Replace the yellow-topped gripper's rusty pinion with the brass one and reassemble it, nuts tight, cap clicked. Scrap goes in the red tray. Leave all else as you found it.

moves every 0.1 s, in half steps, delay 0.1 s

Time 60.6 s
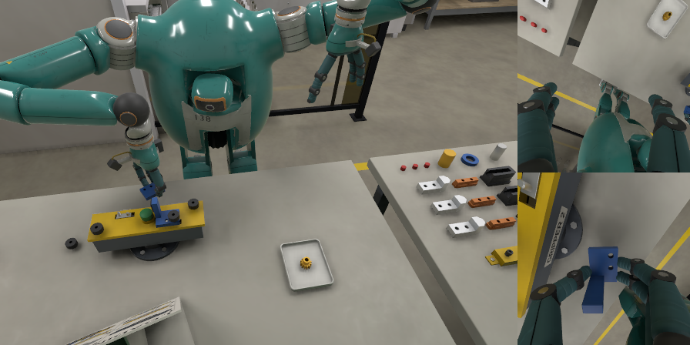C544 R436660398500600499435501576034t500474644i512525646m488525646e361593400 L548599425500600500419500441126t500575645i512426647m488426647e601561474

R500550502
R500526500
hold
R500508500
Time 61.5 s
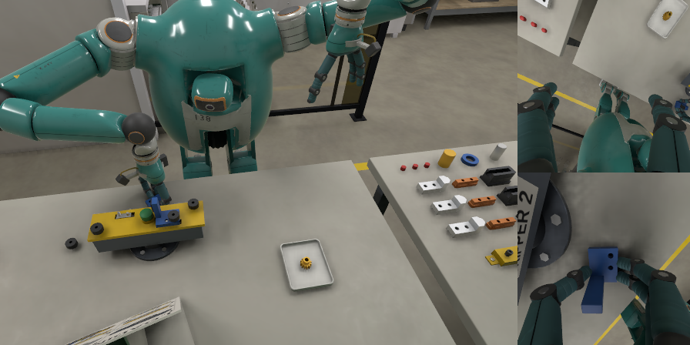C544 R436670399500600499433501574033t500475644i512525646m488524645e362600400 L548599425500600500419500441126t500575645i512426647m488426647e601561474

Rt500499500i500501500m500501500
Rt500497500i500502500m500502500
Rt500497500i500503500m500503500
Rt500496500i500504500m500504500
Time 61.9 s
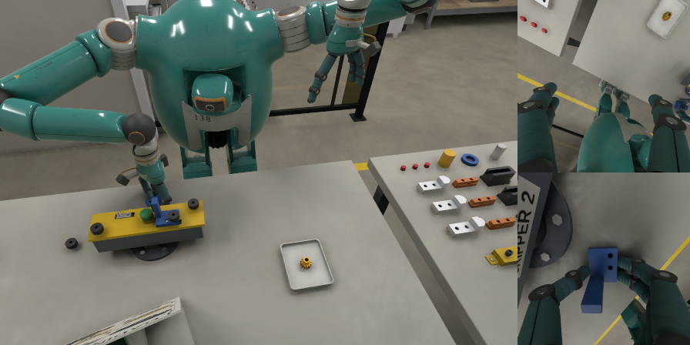C544 R436670398500600499433501574038t500471645i512526646m488526645e362600399 L548599425500600500419500441126t500575645i512426647m488426647e601561474

Rt500495501i500506501m500506501
Ri500507501m500507501
Ri500507501m500507501
Ri500506501m500507501
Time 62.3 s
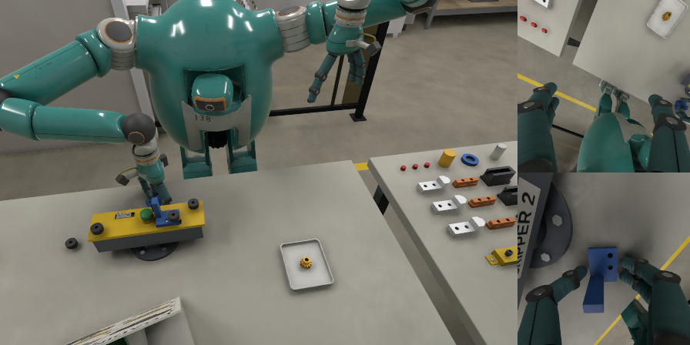C544 R436670398500600499433501574047t500467645i512531646m488531646e362600399 L548599425500600500419500441126t500575645i512426647m488426647e601561474

R500498502i500505501
R500478502
R500450500t500504500i500497500m500498501
R502418496500504500500t500505500i500489500m500489500e498446498
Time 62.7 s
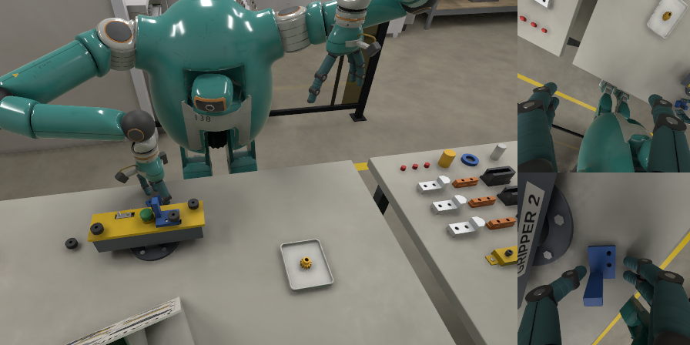C544 R436667399500600499433501574053t500466646i512536647m488536647e362599399 L548599425500600500419500441126t500575645i512426647m488426647e601561474

R502398496500508500500t500505500m500489500e500434500
R505386492500514500500t500505500i500494500m500494500
R507382487502522500500t500503499i500497499m500498499
R513382479502536500500t500512497i500491498m500491498
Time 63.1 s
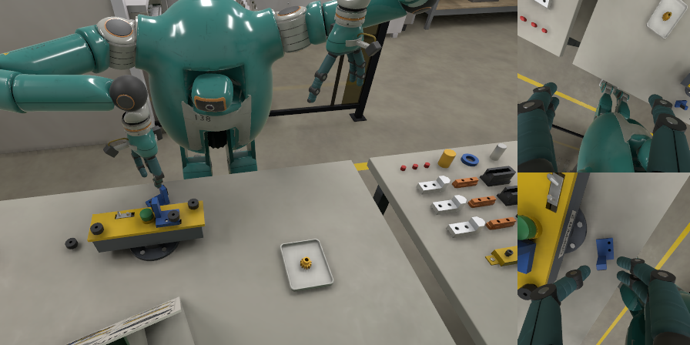C544 R437644397500600498439501580037t500473646i512526647m488527647e362586400 L548599425500600500419500441126t500575645i512426647m488426647e601561474

R518388469502552502500t500505499i500496499m500495499
R527406458502572502500t500510497i500492498m500491498
R533428450500590500500t500495502i500503501m500503501e541460483
R534458443500598500500t500494502i500504501e541468483
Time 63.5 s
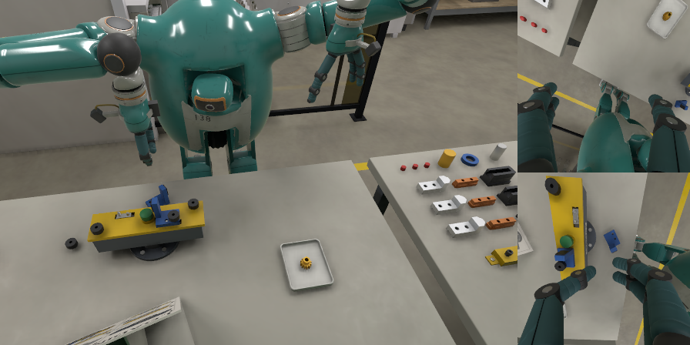C544 R441622390499600500481500598021t500482643i512519645m488519645e367575398 L548599425500600500419500441126t500575645i512426647m488426647e601561474

R534482442500600500500
R534500442500602500500
R534510442498602500500
R532526446498598500500
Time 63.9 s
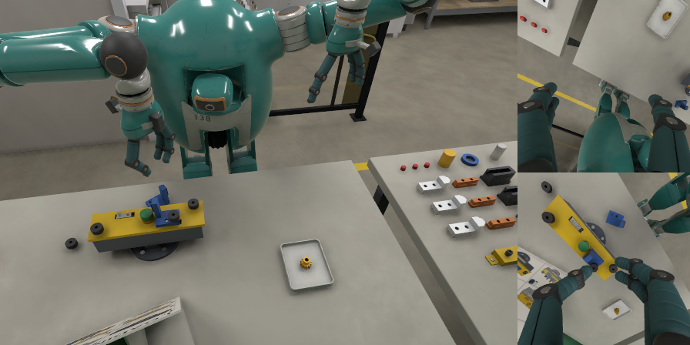C544 R449618377499600501553500585032t500475646i512524646m488524647e376571393 L548599425500600500419500441126t500575645i512426647m488426647e601560474

R529544450498588500500
R521564460498568500500
R516576473498548498500
R509568485498526498500
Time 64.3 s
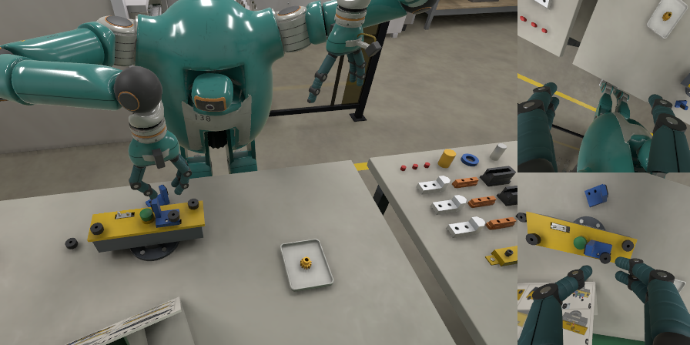C544 R454629367499600500591500541032t500475646i512524646m488524647e383574390 L548599425500600500419500441126t500575645i512426647m488426647e601560474

R504550496500510500500
R500526500500502500500
R500508500
hold
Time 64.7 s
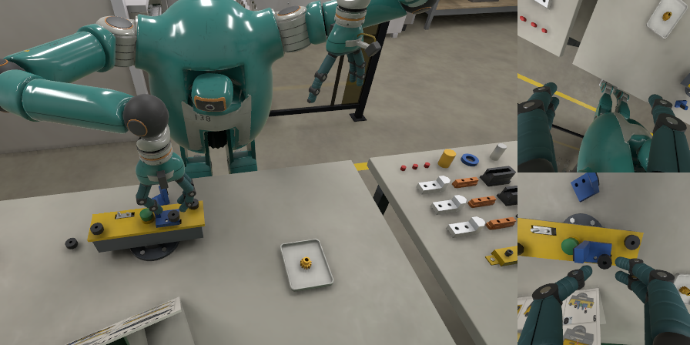C544 R455638366500600500594500534032t500475646i512524646m488524647e384579388 L548599425500600500419500441126t500575645i512426647m488426647e601560474

hold
R500516500
R500532500
R500536500
R500530500t500504500i500496500m500496500
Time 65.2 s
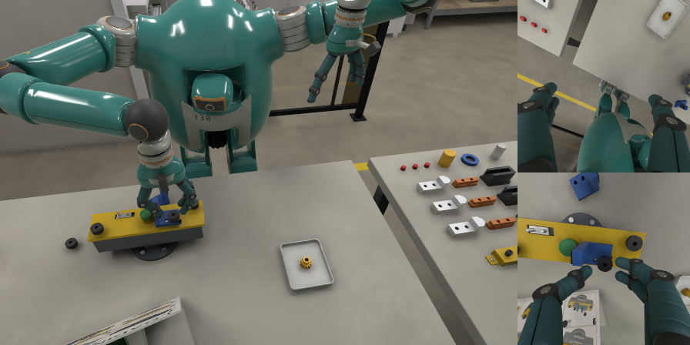C544 R455642366500600500594500534032t500475646i512524646m488524647e384581388 L548599425500600500419500441126t500575645i512426647m488426647e601560474

R500518500t500505500m500495500
Rt500505500i500495500m500495500
Rt500505500i500495500m500495500
Rt500501500i500499500m500499500
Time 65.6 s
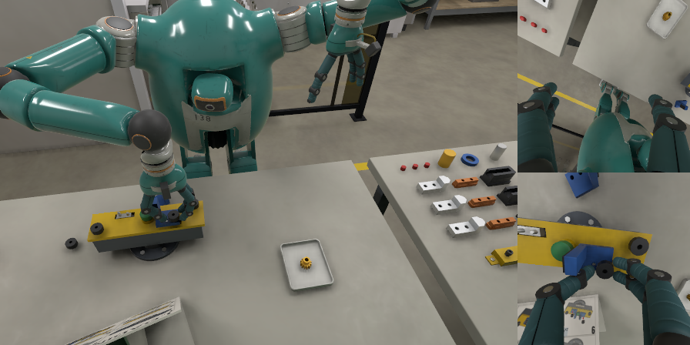C544 R455646366500600500594500534024t500479645i512520646m488520647e384583388 L548599425500600500419500441126t500575645i512426647m488426647e601560474

Rt500508497i500494498m500494498
Rt500516493i500489496m500488495
Rt500522490i500484494m500483493
R500500500500496500500t500520491m500484494
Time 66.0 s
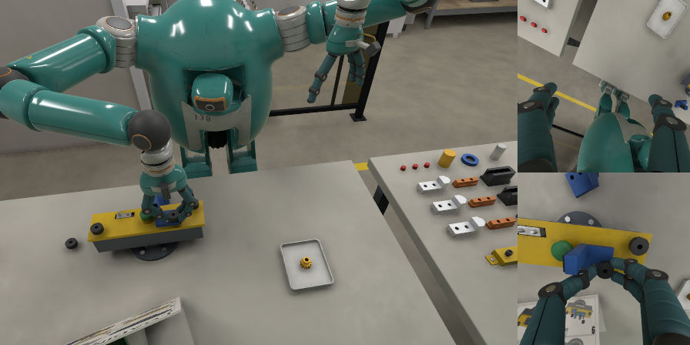C544 R455646366500600500594500534017t500483644i512517646m488517646e384583388 L548599425500600500419500441126t500575645i512426647m488426647e601560474

R500500500500474500500i500485494
R502498498500446498500
R502498498500422498500t500518492m500485495
R500500498500406500500i500486495m500486495e502498500
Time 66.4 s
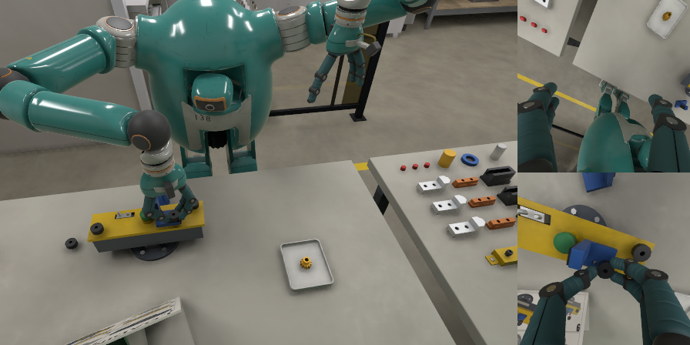C544 R455646366501600500581499558016t500484644i512517646m488516646e384584388 L548599425500600500419500441126t500575645i512426647m488426647e601560474

R500500500500398500500
R502498500500396500500t500517493
R502498500500400500500t500516493i500487495m500487495
R502500500500410500500t500512495i500490496m500490496
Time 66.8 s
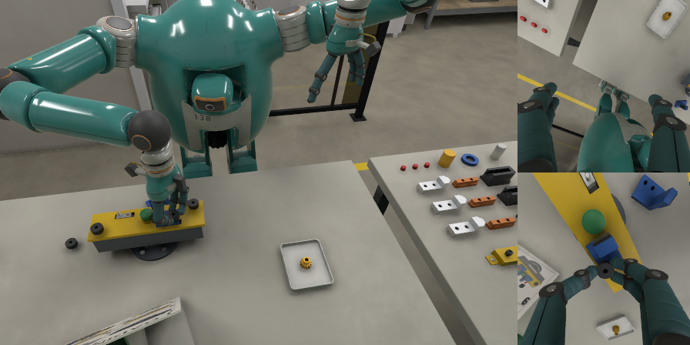C544 R455646366500600500520500598016t500484644i512517646m488516646e384584388 L548599425500600500419500441126t500575645i512426647m488426647e601560474

R500500500500434500500t500504499i500497499m500497499
R500498500500462500500t500499500i500501500m500501500
R500500502500484500500t500498500i500502500m500502500
R500500502500500500500t500497500i500503500m500503500
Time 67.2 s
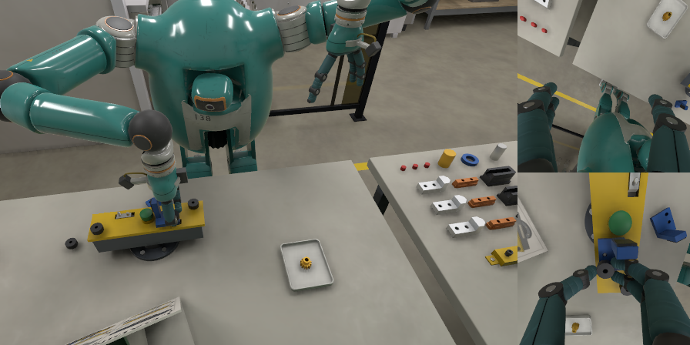C544 R455646366500600500479500598019t500482645i512518646m488518646e384585388 L548599425500600500419500441126t500575645i512426647m488426647e601560474

R500500500500524500500t500497500i500504500m500504500
R500500500500548500500t500495500i500505500m500505500
R500500500500572500500t500495500
R498500500500592500500e498490500
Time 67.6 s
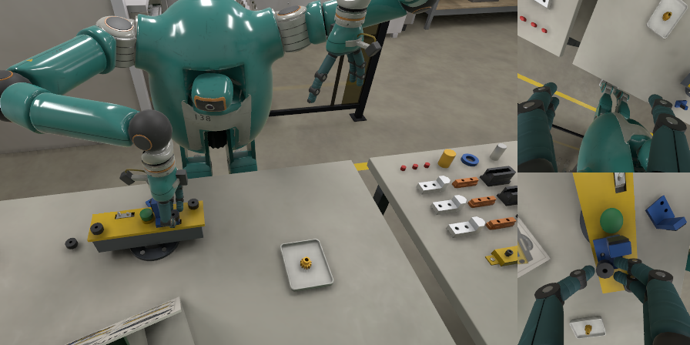C544 R455646366500600500503500600028t500477645i512523646m488522646e384585388 L548599425500600500419500441126t500575645i512426647m488426647e601560474

R498500500500602500500
R498500500500604500500m500501500
R498498500500600500500
R498500500500592502500t500503500i500497500m500497500
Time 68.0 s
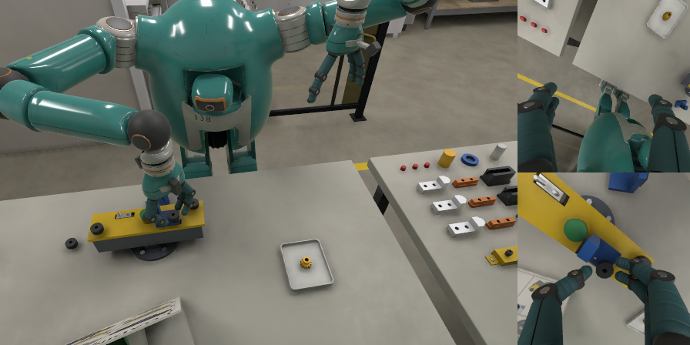C544 R455646366501600500570500572032t500475645i512524646m488524646e384583388 L548599425500600500419500441126t500575645i512426647m488426647e601561474

R500500500500568502500t500504500m500496500
R500500500500542500500i500496500m500496500
R500500500500520500500t500504500i500496500m500496500
R500500502500500500500t500504500m500496500
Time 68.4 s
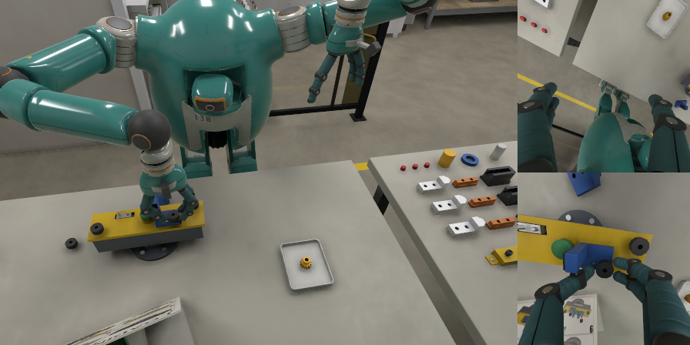C544 R455646366500600500594500535025t500479645i512521646m488520646e384583388 L548599425500600500419500441126t500575645i512426647m488426647e601561474

R500500500500472500500i500496500m500496500
R500500500500446500500i500499500m500498500
R502500500500422500500t500511495i500492497m500492497
R502500500500406500500t500521490i500484494m500485494
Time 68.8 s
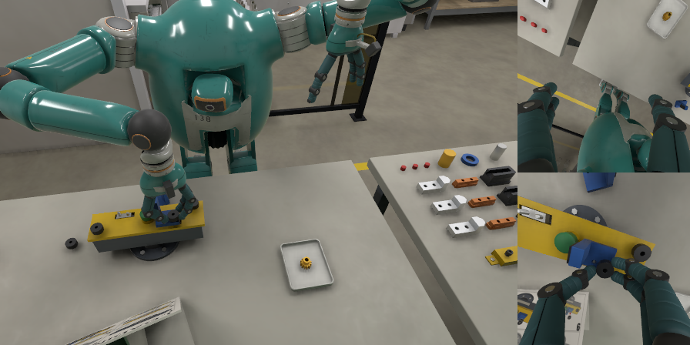C544 R455646366500600500581500558020t500481645i512519646m488517646e384583388 L548599425500600500419500441126t500575645i512426647m488426647e601561474

R502500498500398498500t500524488i500481492m500483493e500500500
R502498498500398498500t500522489
R500498500500402500500i500480492m500484493
R500500500500408500500t500516493i500485494m500488495
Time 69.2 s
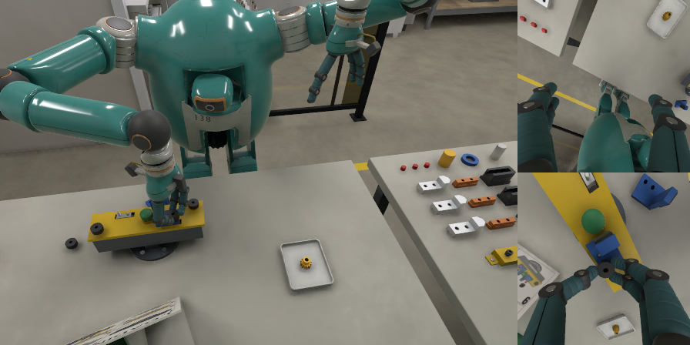C544 R455646366500600500520500598015t500485644i512518646m488515645e384584388 L548599425500600500419500441126t500575645i512426647m488426647e601561474

R500500500500434500500t500506498i500495499m500496499
R500498500500462500500t500499500i500501500m500501500
R500498500500484500500t500498500i500502500m500502500
R500500500500500500500t500497500i500503500m500503500
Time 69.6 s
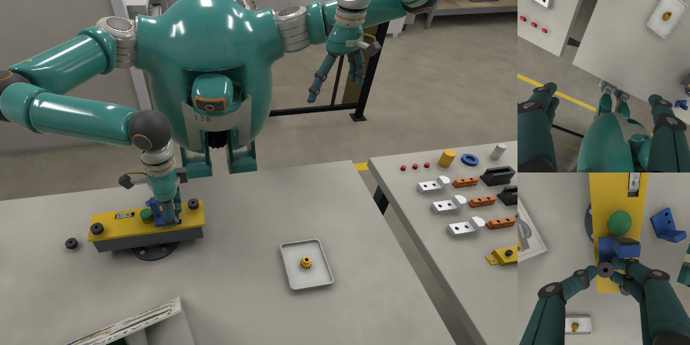C544 R455646366500600500478500598018t500482644i512519646m488516646e384585387 L548599425500600500419500441126t500575645i512426647m488426647e601561474

R500500500500524500500t500497500i500504500m500504500
R500500500500548500500
R498500500500574500500t500497500i500502500m500504500
R498500500500592500500t500497500m500504500
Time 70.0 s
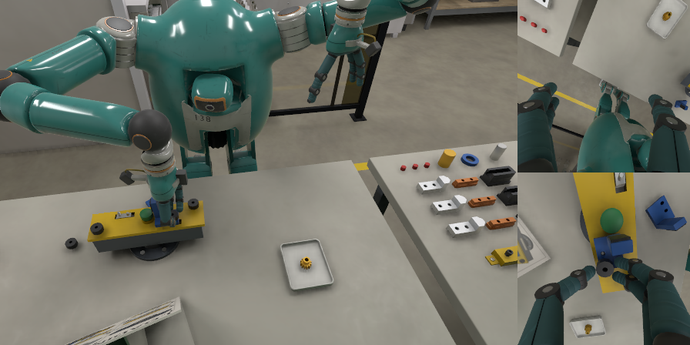C544 R455646366500600500502500600025t500479644i512523646m488520646e384585388 L548599425500600500419500441126t500575645i512426647m488426647e601561474

R498500500500602500500t500496501e500490502
R498500500500602502500m500502501
R500500500500600502500i500501501
R500502502500592500500t500503500i500497500m500497500
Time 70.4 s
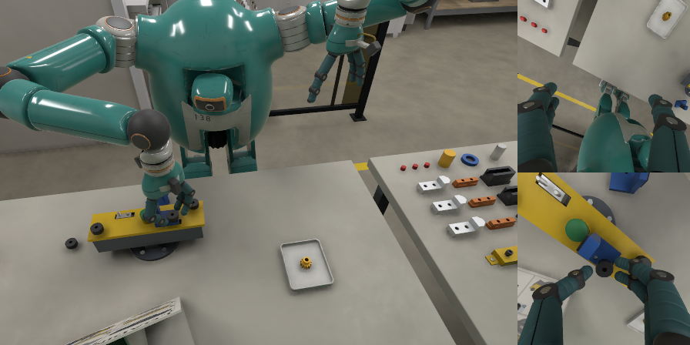C544 R455646366500600500569500572031t500475645i512523646m488524646e384583388 L548599425500600500419500441126t500575645i512426647m488426647e601560474

R500500502500568500500t500504500i500496500m500495500
R500498500500542500500t500504500i500495500m500495500
R500500500500520500500t500504500i500495500m500495500
R500500500500502500500t500501500i500499500m500499500
